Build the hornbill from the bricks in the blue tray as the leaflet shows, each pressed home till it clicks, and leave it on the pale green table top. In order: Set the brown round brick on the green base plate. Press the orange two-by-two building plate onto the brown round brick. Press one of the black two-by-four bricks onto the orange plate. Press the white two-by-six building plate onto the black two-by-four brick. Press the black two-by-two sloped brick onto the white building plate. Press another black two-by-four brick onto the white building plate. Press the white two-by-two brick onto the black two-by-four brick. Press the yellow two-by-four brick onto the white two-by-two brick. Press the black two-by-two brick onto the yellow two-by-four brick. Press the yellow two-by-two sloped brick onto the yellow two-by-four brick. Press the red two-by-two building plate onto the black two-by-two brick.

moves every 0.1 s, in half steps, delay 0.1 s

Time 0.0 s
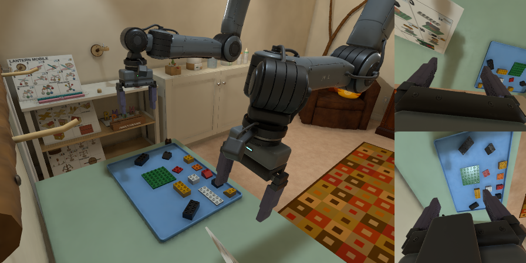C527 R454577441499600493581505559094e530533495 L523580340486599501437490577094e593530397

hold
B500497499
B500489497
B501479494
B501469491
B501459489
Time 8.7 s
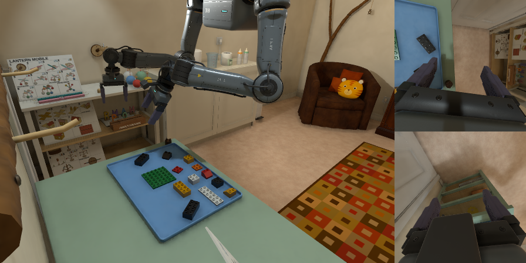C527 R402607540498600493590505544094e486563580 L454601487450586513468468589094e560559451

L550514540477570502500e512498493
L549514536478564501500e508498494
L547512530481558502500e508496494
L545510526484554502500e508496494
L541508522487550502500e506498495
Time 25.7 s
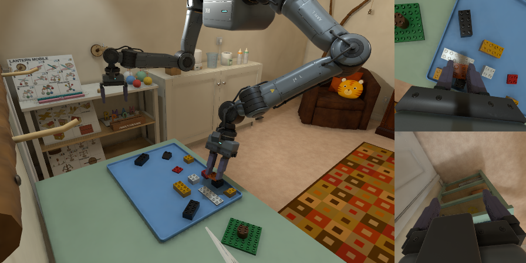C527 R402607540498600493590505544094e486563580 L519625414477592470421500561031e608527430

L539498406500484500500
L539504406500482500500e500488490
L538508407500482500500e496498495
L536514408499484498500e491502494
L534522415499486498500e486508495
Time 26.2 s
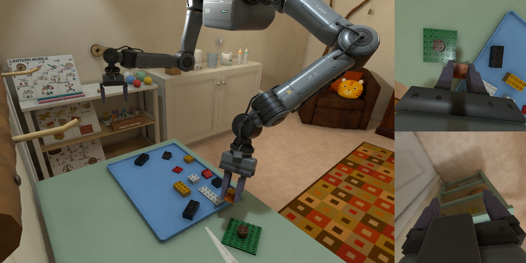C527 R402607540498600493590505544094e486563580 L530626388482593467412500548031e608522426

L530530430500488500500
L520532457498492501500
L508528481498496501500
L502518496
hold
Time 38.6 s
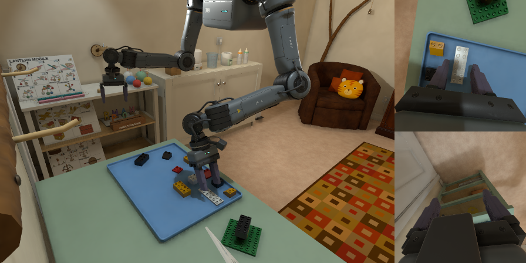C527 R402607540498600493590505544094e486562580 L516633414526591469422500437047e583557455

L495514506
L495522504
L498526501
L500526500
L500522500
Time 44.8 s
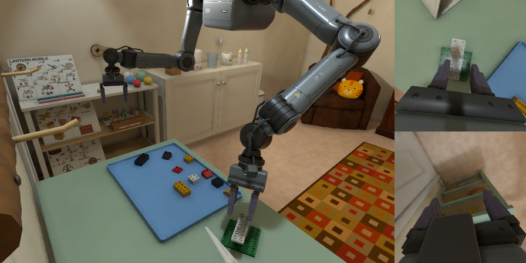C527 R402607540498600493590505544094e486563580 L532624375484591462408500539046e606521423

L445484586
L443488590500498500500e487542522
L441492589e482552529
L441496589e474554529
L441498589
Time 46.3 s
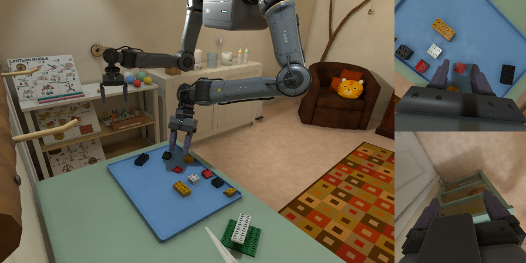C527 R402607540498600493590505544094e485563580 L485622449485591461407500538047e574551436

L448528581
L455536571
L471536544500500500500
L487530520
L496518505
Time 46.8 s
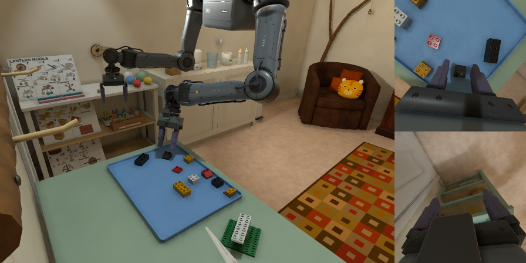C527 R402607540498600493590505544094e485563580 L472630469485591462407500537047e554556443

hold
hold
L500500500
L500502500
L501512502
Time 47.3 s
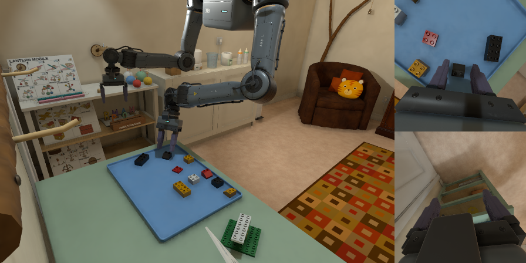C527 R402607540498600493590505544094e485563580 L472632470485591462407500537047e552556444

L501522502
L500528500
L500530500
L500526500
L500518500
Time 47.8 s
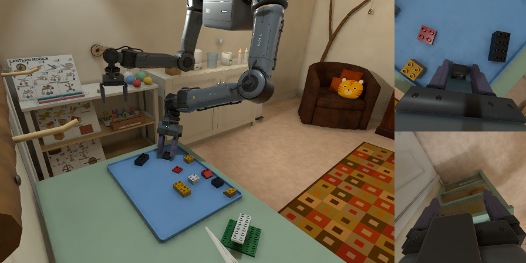C527 R402607540498600493590505544094e485563580 L472639470485591462407500537047e550556444

L500508500
hold
hold
L500500500500502500470
hold
hold
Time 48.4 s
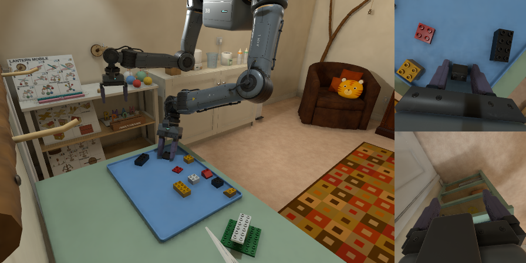C527 R402607540498600493590505544094e485563580 L472641470485591462407500537047e549556444

hold
hold
hold
hold
hold
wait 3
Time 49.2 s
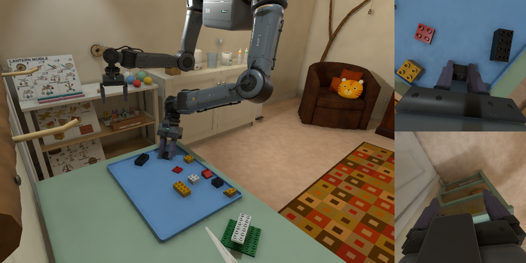C527 R402607540498600493590505544094e486563580 L472641470485591462407500537031e549556444

hold
L502490499
L504472495
L512458479
L525450456
L539450438
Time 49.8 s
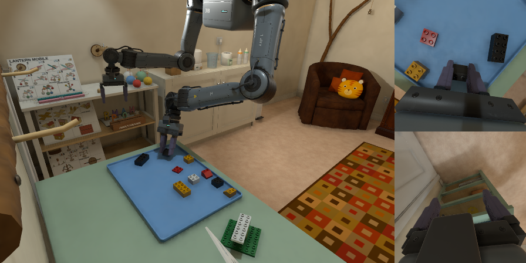C527 R402607540498600493590505544094e486563580 L473635468484591462407500538031e553555442

L547458425
L549466419
L551472415
L551476415
L551480415e574476495
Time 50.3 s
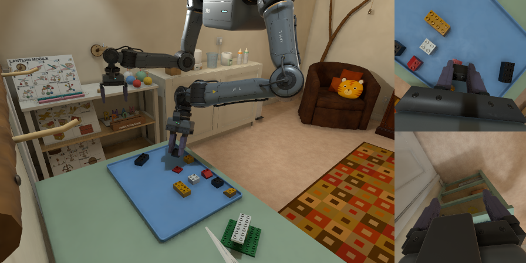C527 R402607540498600493590505544094e486563580 L485624447484591462407500538031e574550436

L551482415e572474499
L552486416e562472496
L551488415500502500500e554470492
L551488412e547468490
L553490413499500498500e542464483
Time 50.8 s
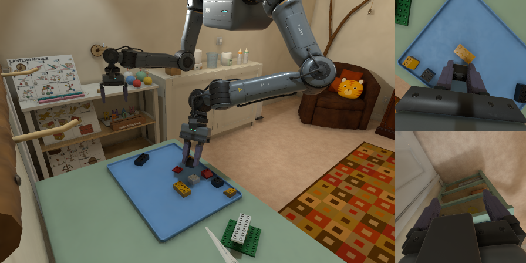C527 R402607540498600493590505544094e486562580 L499619424484591462408500538031e592543434

L553494413e536460478
L553496413e532454473
L553496413500500500500e528450471
L553498413e524450472
L551502415500502500500e519454476
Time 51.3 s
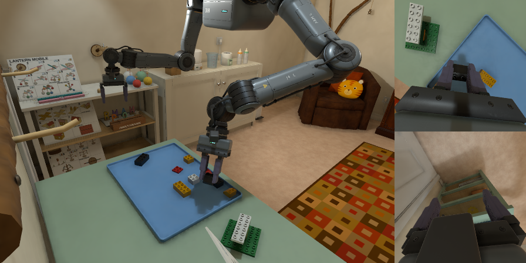C527 R402607540498600493590505544094e486562580 L514617399484591462408500538031e602531428

L551504415e517458480
L553508413e511464482
L551514417e505476486
L544520425
L534526445
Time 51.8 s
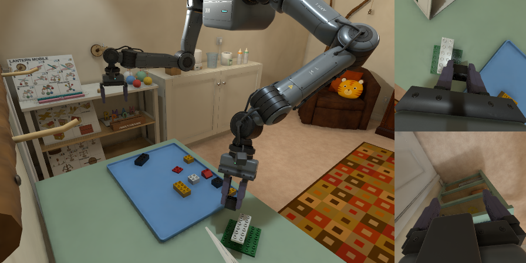C527 R402607540498600493590505544094e486563580 L528619375484591462408500539031e605521422

L519528468
L509522488
L503510498
hold
hold
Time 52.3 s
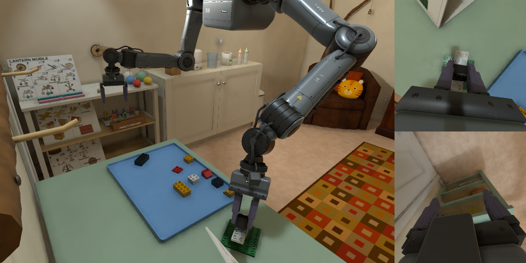C527 R402607540498600493590505544094e486563580 L533625367484591462408500539031e603522422

hold
L500502503489500496500
L499504506480500493500
L498504507480500493500
L500502503482500493500
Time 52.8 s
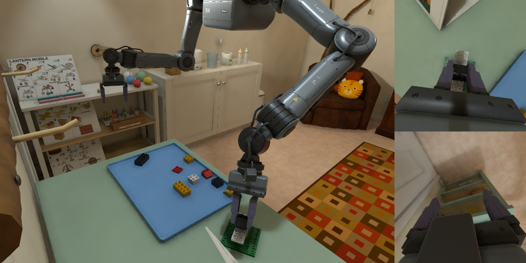C527 R402607540498600493590505544094e486563580 L533626367487588454408507539031e604522423

L500500497489500496500
L501500494
L502502496501500502500
L502504499508500504500
L501508502520500507500
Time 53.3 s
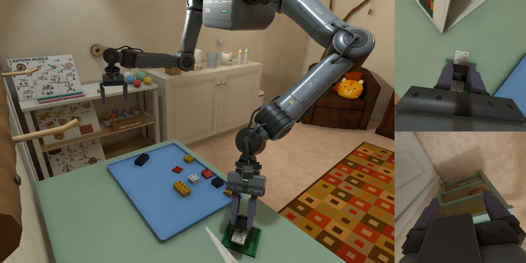C527 R402607540498600493590505544094e486563580 L533626367489585449408511539031e604523423

L501510502527500510500
L502516506520500507500
L504520512
L505518514
hold
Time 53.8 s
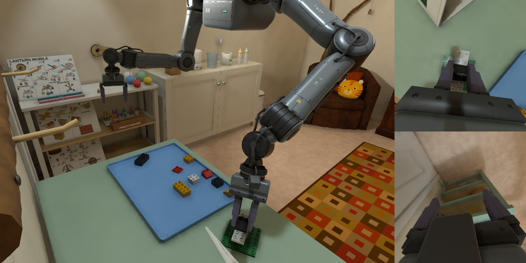C527 R402607540498600493590505544094e486562580 L533628367484591462408500539031e603523423

hold
L502508506502500499510
L500502503500500500513
L500500500
hold
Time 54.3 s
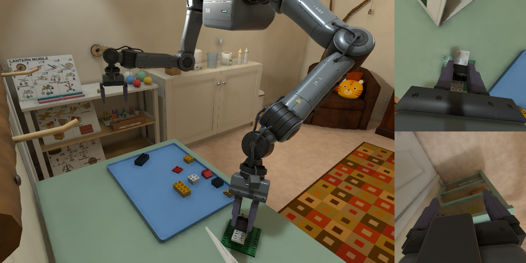C527 R402607540498600493590505544094e486563580 L533628367484591462408500539031e603523423

hold
hold
hold
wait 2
L500496500
L497482502500502500500e507492500
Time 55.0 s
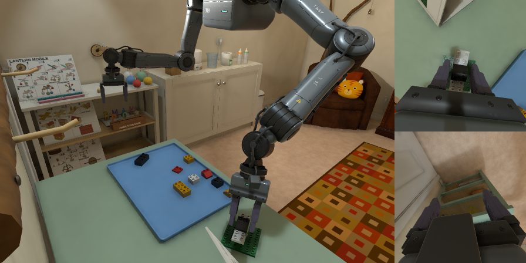C527 R402607540498600493590505544094e486563580 L533628367484591462408500539044e603523423

L492466509500504500500e512482496
L472458529500514500500e511476492
L450458550500524500534
L436468568500530500500
L429478575500534500500
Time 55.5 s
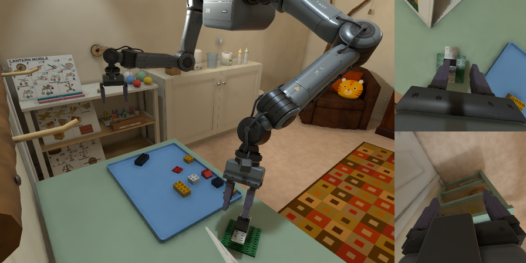C527 R402607540498600493590505544094e486563580 L527619373480591463413500549044e605518421

L425486581500536500500
L425492581500536500500
L425496581500536500500e478532507
L425496581501536502500e474538509
L425498581501536502500e469540508
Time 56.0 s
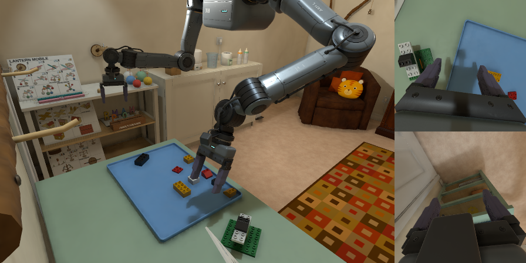C527 R402607540498600493590505544094e485562580 L507615395469591472434501575078e600522420

L428502581500536500500e464542509
L428504581500536500500e458544511
L427506582501536502500e454544515
L427506579501536502500e449544515
L428510581500536500500e445542516
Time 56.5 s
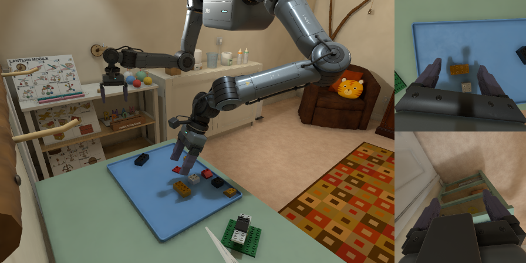C527 R402607540498600493590505544094e485563580 L487615418461591484464500593078e590534423

L428512581500536500500e439542518
L428512581500536500500e434538519
L428516581500536500500e431536521
L431518581500536500500e430532523
L431522581501536502500e426528525
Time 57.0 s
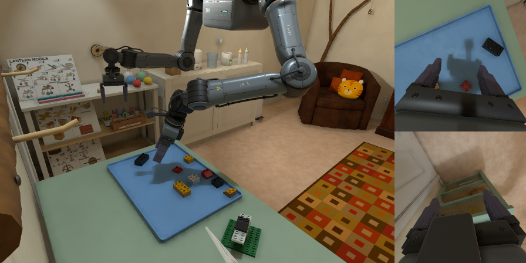C527 R402607540498600493590505544094e486562580 L467619441458591499498501600078e572545429

L431528579501536502500e423524527
L438534574500532500500e426520531
L447540562500528500500e433516530
L466540541500518500500
L486534518500508500500
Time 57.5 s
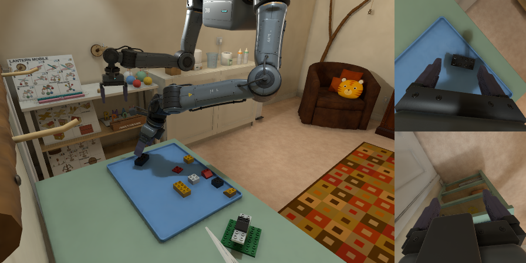C527 R402607540498600493590505544094e486562580 L449628462459591512530501595078e552552437

L498520504
hold
hold
hold
L500510500
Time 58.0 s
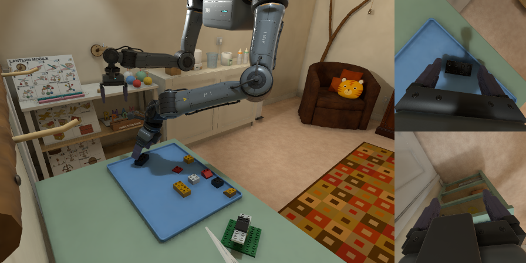C527 R402607540498600493590505544094e486562580 L447632464460591514534501594078e549552439

L499522498
L500528500
L500530500
L500526500
L499516498
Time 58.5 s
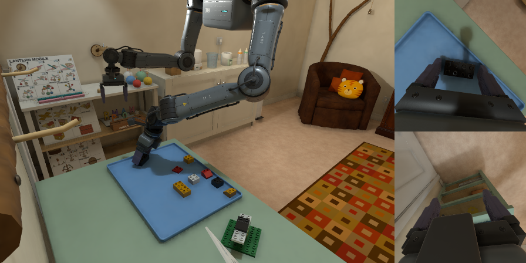C527 R402607540498600493590505544094e486562580 L447639464460591514534500594078e547553440

L499506498
L500502500
hold
L501500502500500500471
hold
hold
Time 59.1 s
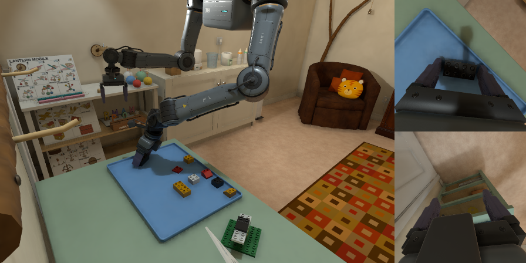C527 R402607540498600493590505544094e486562580 L447641464460591514534501594078e547553441

hold
hold
hold
L500490497
L504470495500498500500
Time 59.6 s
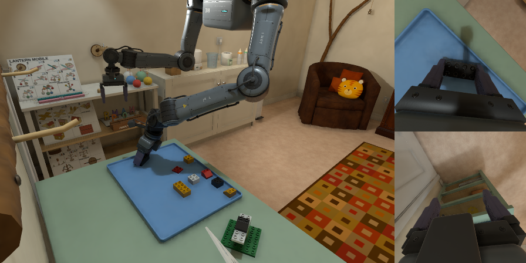C527 R402607540498600493590505544094e486562580 L447640464460591514534500594063e547553441

L517452482500490500500
L537444462502482499500e556492475
L557444445502474499500e572488473
L565452434500468500500e580480470
L569462429500466500500e581476472
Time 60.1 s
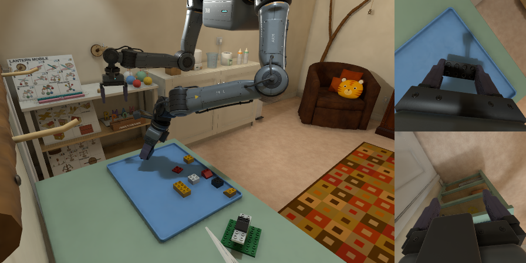C527 R402607540498600493590505544094e486563580 L456627455458591508518500598063e558551435

L572468426500464500500
L573472428500464500500
L575476427500464500500
L575480427500464500500
L573482428500464500500e565458484
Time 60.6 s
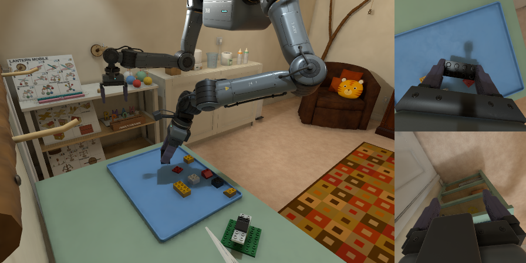C527 R402607540498600493590505544094e486563580 L477618434458590493483500599063e580542427

L573486428500464500500e560456487
L575488427500464500500e556452485
L577490425500464500500
L575490427500466500500
L575492427499466498500
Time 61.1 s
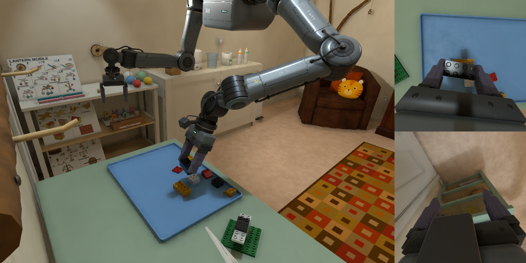C527 R402607540498600493590505544094e486563580 L498615414463590480451499587063e596529422

L575496427499464498500e534450489
L576498428500464500500e531454494
L577500430500464500500
L576502428499464498500
L576506428499464498500
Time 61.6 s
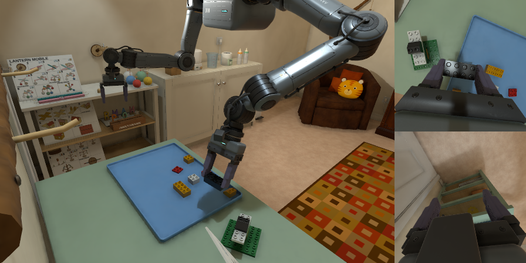C527 R402607540498600493590505544094e486562580 L519614393472591468424499565063e606514419

L573512431500466500500
L571518435500468500500e517500512
L556524451500474500500
L532530473499484498500
L512524489
